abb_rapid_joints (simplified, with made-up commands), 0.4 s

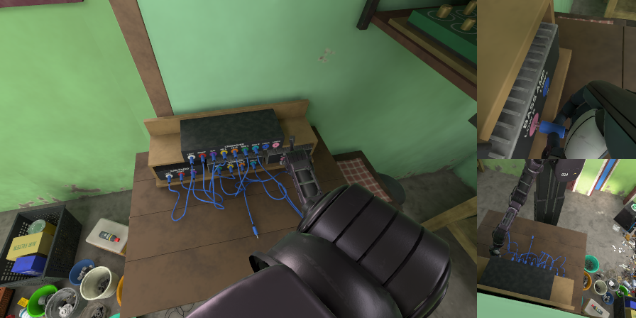R joints -5 21 32 78 7 -61 114, 356 -509 36, 68 3 -73, -50 -70 -50, 1, tips 14 28 90, 16 47 92, 5 37 53, -8 36 47, -18 35 43. Torso joints 892. Base. Head -41 54. Camera 104 -51 744, 45 -38 -81, -65 -76 0
MoveAbsJ [-4.6,20.6,31.7,77.9,6.8,-60.6,113.9], v10, fine, tool0;
g_MoveTo 1.3;
Set_thumb [14.0,28.2,90.4];
Set_index [15.6,46.9,91.5];
Set_middle [5.0,37.4,52.6];
Set_ring [-8.2,36.0,46.9];
Set_little [-18.3,34.9,42.8];
Set_torso [892.4];
Set_base [0.0,0.0,0.0];
Set_head [-40.7,53.9];

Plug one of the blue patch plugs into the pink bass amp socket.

MoveAbsJ [-0.8,21.6,30.9,73.3,5.3,-59.3,114.3], v50, fine, tool0;
g_MoveTo 0.2;
Set_thumb [17.8,52.5,73.3];
Set_index [20.5,24.9,73.5];
Set_middle [5.0,37.5,53.1];
Set_ring [-8.3,35.7,47.0];
Set_little [-18.2,34.8,43.4];
Set_head [-40.7,53.8];
